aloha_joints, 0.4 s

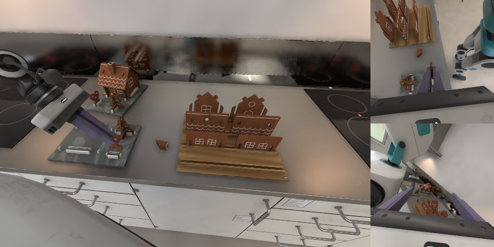R joints 19 50 60 132 -40 88 -21, 234 -238 414, 36 93 -7, 88 -32 35, 128. L joints 44 115 -57 121 -43 58 -76, 315 361 99, 20 -54 -82, -94 -35 0, 7. Torso joints 389. Base. Head 25 44. Camera 144 35 453, 64 31 -70, 43 -90 0
[0.770, 2.012, -0.999, 2.110, -0.756, 1.021, -1.322, 0.05, 0.332, 0.871, 1.054, 2.310, -0.702, 1.530, -0.364, 1.00, 0.389, 0.000, 0.000, 0.000, 0.443, 0.777]

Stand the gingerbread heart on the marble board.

[0.774, 2.020, -1.078, 2.064, -0.745, 1.019, -1.420, 0.06, 0.332, 0.871, 1.055, 2.310, -0.701, 1.531, -0.364, 1.00, 0.389, 0.000, 0.000, 0.000, 0.442, 0.775]
